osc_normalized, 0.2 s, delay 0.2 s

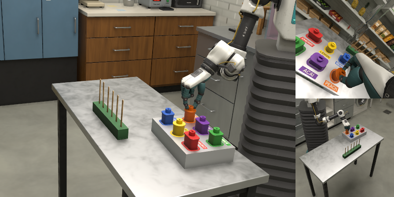R 426 -376 111, 1 -3 -100, 60 -80 3, 8, tips 15 30 124, 16 60 125, 7 45 63, -10 43 56, -22 42 51. Base. Camera 1759 -248 641, -91 -20 -36, -24 97 7

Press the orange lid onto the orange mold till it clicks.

[0.001, 0.002, 0.013, 0.000, 0.000, 0.000, 1.00, 0.000, 0.000, 0.000, 0.000, 0.000, 0.000, 0.000, 0.000, 0.000, 0.000, 0.000, 0.000, 0.000, 0.000, 0.000, 0.000, 0.000, 0.000]
